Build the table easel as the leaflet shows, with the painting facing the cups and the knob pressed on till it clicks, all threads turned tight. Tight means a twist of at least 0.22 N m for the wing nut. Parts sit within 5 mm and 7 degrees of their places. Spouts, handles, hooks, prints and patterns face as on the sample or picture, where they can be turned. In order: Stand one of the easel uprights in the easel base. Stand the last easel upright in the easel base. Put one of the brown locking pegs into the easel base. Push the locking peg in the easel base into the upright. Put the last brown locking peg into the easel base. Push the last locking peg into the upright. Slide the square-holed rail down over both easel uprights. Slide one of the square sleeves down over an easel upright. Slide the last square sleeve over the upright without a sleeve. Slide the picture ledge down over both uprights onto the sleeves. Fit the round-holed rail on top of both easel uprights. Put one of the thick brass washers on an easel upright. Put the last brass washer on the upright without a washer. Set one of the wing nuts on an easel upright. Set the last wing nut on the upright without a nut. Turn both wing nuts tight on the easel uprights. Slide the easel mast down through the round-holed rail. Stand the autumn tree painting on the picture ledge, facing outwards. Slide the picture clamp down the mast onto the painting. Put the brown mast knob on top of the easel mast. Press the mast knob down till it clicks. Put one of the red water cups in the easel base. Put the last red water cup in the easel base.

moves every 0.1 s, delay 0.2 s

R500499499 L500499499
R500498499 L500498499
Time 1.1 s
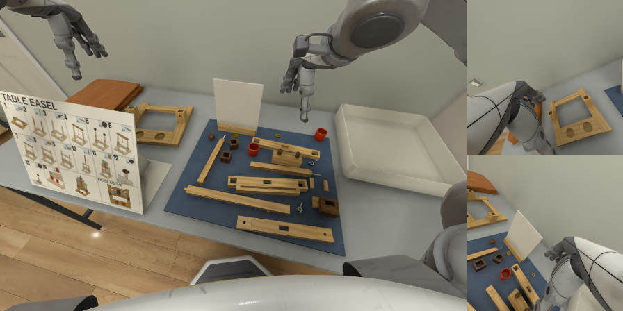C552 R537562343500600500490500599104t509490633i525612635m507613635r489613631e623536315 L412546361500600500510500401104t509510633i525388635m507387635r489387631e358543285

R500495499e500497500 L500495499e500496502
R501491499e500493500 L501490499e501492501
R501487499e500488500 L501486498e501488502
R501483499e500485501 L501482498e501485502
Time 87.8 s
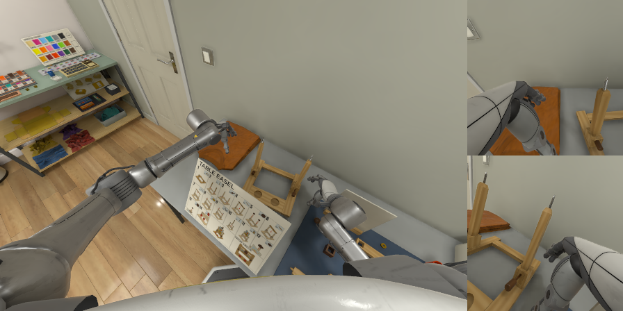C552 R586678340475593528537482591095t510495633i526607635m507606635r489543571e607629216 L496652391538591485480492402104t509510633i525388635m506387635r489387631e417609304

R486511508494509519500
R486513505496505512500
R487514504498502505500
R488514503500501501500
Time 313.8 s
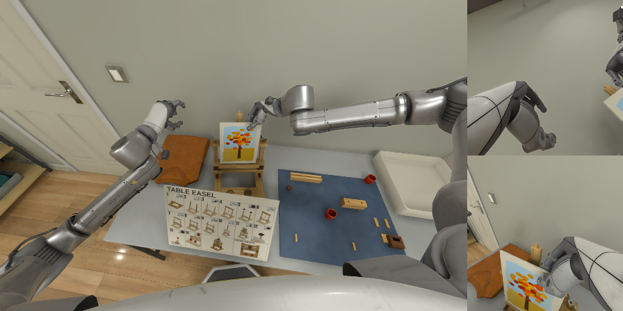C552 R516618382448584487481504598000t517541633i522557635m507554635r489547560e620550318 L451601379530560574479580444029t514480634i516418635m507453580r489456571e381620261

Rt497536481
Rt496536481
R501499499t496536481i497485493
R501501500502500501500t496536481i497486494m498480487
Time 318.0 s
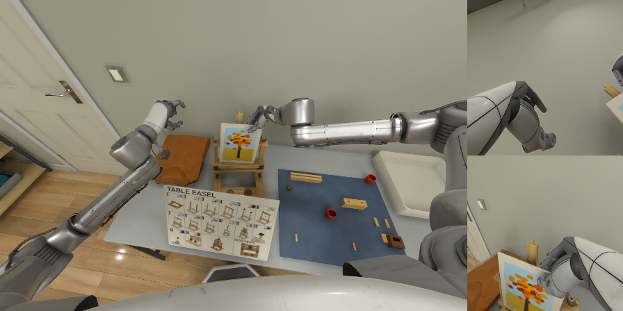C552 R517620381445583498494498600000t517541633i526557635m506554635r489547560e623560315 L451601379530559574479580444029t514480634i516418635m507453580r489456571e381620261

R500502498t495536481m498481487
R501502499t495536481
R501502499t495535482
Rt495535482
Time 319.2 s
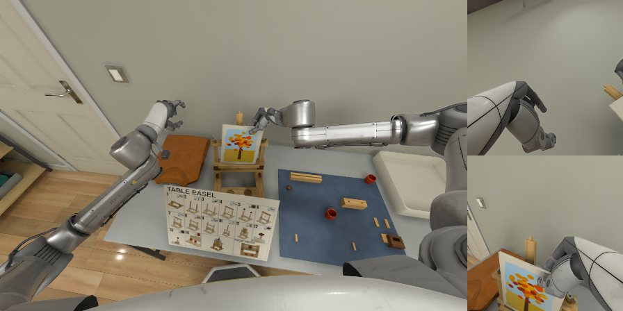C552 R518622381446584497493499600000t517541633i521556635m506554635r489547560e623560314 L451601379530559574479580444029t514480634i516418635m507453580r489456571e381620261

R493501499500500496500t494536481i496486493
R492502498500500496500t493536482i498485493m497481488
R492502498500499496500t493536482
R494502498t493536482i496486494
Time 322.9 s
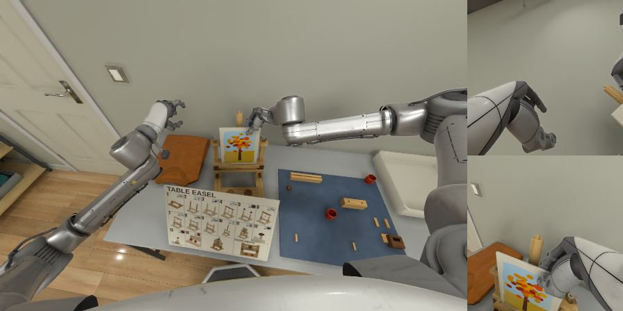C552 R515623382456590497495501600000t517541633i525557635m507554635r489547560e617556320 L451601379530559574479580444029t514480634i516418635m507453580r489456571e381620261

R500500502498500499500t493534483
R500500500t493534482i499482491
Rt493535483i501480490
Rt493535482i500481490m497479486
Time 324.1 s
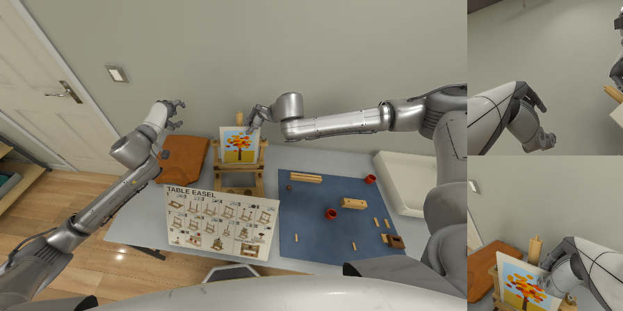C552 R515623383457590494495504600002t517538634i525557635m506556635r489547560e616555321 L451601379530559574479580444029t514480634i516418635m507453580r489456571e381620261

R502496500t499496500i500505500m501505500r500500501
R505488501t499491501i500512500m500514500r500498505
R510476503t498489501i501514500m500516500r500497507
R516466504t498489501i501513501m499514501r500497507
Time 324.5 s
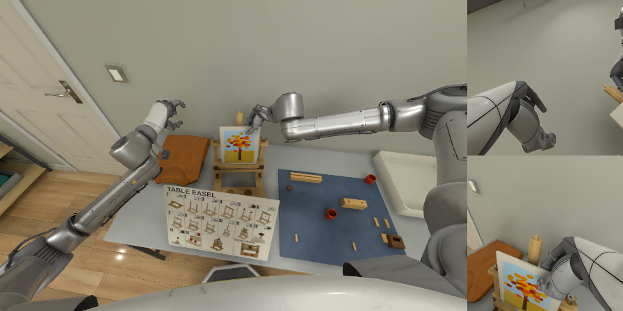C552 R515623383457590494495504600008t516536633i524561635m507559635r489546560e616553321 L451601379530560574479580444029t514480634i516418635m507453580r489456571e381620261

R522469502500500501500t498489501i501511501m500511501r500499506e513472490 Le502500502
R528484497499501501500t498489500i500510500m500510500e517481485
R536500490498501502500t498489500i500511500m500511500r500500503e523492478
R546512484498501503500t498489499i500511500m500511500e529497470
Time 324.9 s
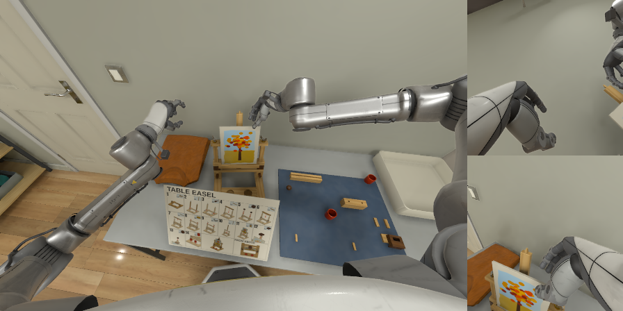C552 R523612384456590494495504600040t514522634i525577636m507577635r489543569e623544316 L451601379530559574479580444029t514480634i516418635m507453580r489456571e382620261

R554520479498501503500t498489499i500511500m500511500
R556523475498501502500t498489500i500511500m500511500
R555525474497501502500t499493500i500508500m500508500
R553524474
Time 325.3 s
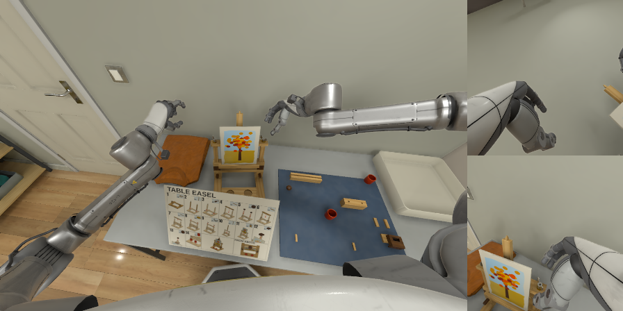C552 R539616379453588493497506600064t512510634i525590635m507590635r489543571e632543305 L451601379530559574479580444029t514480634i516418635m507453580r489456571e382620261

R552525474498500501500t500501500
R552525472498500501500
R552525471498501502500
R551525471
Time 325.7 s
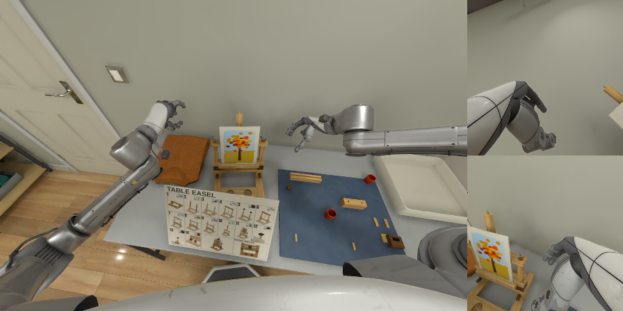C552 R562627368451587491497509600078t511503634i525597635m507597635r489543571e642543289 L451601379530560574479580444029t514480634i516418635m507453580r489456571e381620261

R550525470499501501500
R550525469
R550526469500501500500
R549525468500502500500
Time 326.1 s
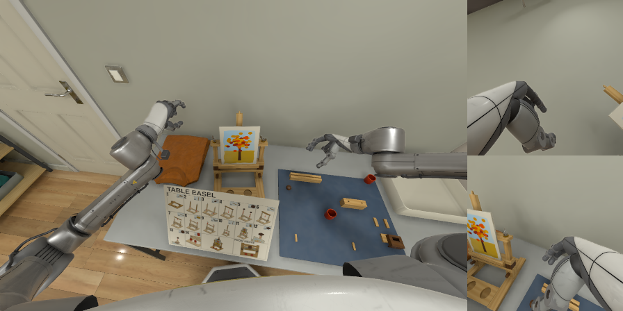C552 R587639355449585490498511599077t511504634i525597635m507598635r489543571e649542271 L451601379530560574479580444029t514480634i516418635m507453580r489456571e381620262

R549526466
R550526465500502501500
R549526465500502500500
R548525465500502500500
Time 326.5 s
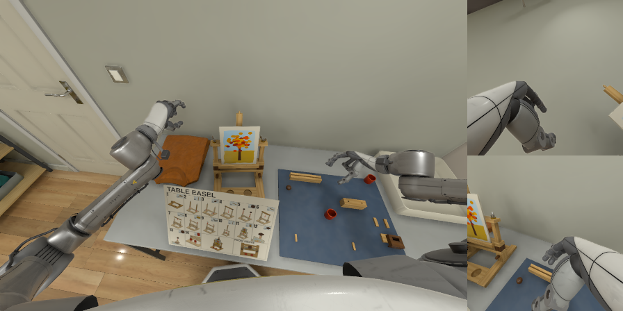C552 R608650342449585491500511599077t511504634i525597635m507598635r489543571e652546258 L451601380530559574479580444029t514480634i516418635m507453580r489456571e381620262

R547525465501502500500
R547525464501502499500
R547524463501503499500
R547524463501503499500
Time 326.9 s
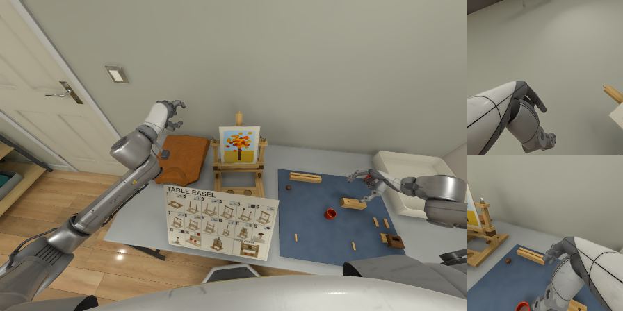C552 R626659330448585493502510599077t511504634i525597635m507598635r489543571e653549251 L451601380530560574479580444029t514480634i516418635m507453580r489456571e381620262

R546524463502503499500
R546524462502503499500
R545525461502503498500
R544525461502503498500
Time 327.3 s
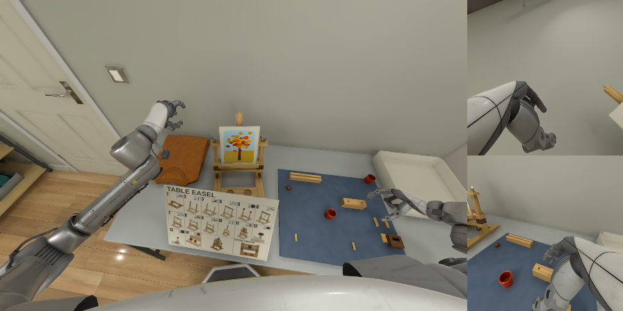C552 R649671313448586497507507600077t511504634i525597635m507598635r489543571e653558243 L451601380530560574479580444029t514480634i516418635m507453580r489456571e381620262

R542525462503504498500
R540525463504505499500
R531522468503505499500
R519517479502504499500
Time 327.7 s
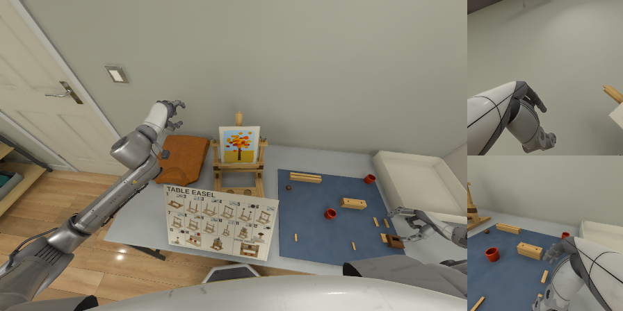C552 R668682297450586504512503599077t511504634i525597635m507598635r489543571e651573237 L451601380530560574479580444029t514480634i516418635m507453580r489456571e381620262

R509511489501503499500
R503505496
hold
hold
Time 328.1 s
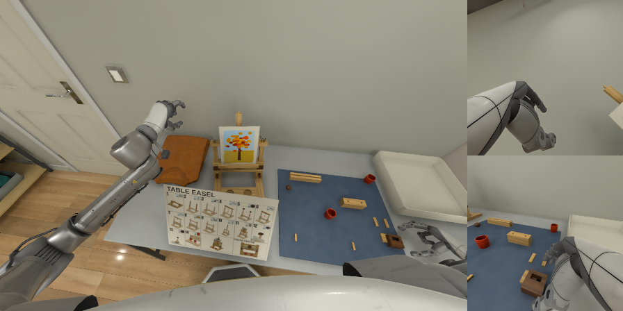C552 R676689290451586509517500599077t511504634i525597635m507598635r489543571e648582236 L451601380530560574479580444029t514480634i516418635m507453580r489456571e381620262

hold
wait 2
R498498499
hold
hold
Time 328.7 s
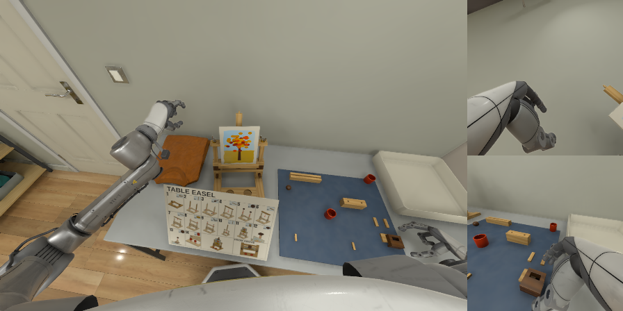C552 R676689290451587508517500598077t511504634i525597635m507598635r489543571e648582236 L451601380530560574479580444029t514480634i516418635m507453580r489456571e381621262

hold
R497504501t501503500i500497500m500496500
R493510502t501505500i500495500m500495500
R490516503500501500500m500495500
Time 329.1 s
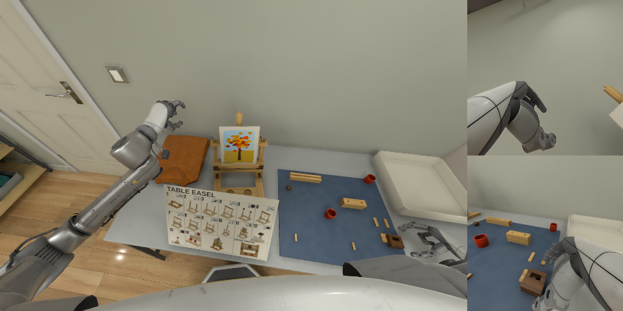C552 R676689290451587508517500599077t511504634i525597635m507598635r489543571e648582235 L451601380530560574479580444029t514480634i516418635m507453580r489456571e381621262

R489517503t501505500i500495500m500495500
R491514502t501505500i500495500m500495500
R494507500i500495500m500495500
R496503499t501504500i500495500m500495500
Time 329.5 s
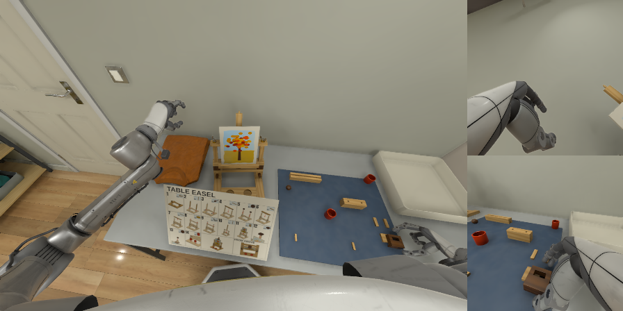C552 R672696291451587509518500598065t512510634i525591635m507591635r489543571e645588236 L451601380530560574479580444029t514480634i516418635m507453580r489456571e381620262

R499500499t501504500i500495500m500495500
Rt501504500i500495500m500495500
Rt501504500i500495500m500495500
Rt501504500i500495500m500495500
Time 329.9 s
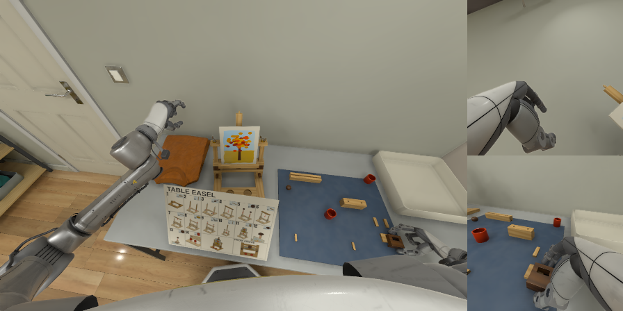C552 R671698291451587509518500598053t513515634i525585635m507584635r489543571e645589236 L451601380530560574479580444029t514480634i516418635m507453580r489456571e381620262

Rt501504500i500495500m500495500
Rt501504500i500495500m500495500
Rt500501500i500499500m500499500
Rt500507499i500498499m500498499r500500499
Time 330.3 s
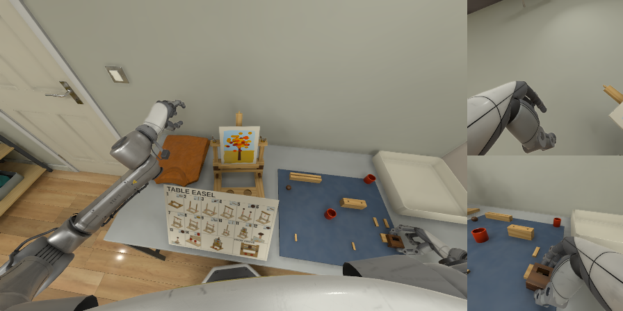C552 R671698291451587509518500598045t513518634i525580636m507580635r489543571e645589236 L451601380530560574479580444029t514480634i516418635m507453580r489456571e381620262

Rt501514498i500495499m500495498r500500497
R499497499t501517497i499493498m499493497
R498490500499500500500t501515498i499493499r500500497
R496482502498500500500t501516498i499491499m499491498r500500497
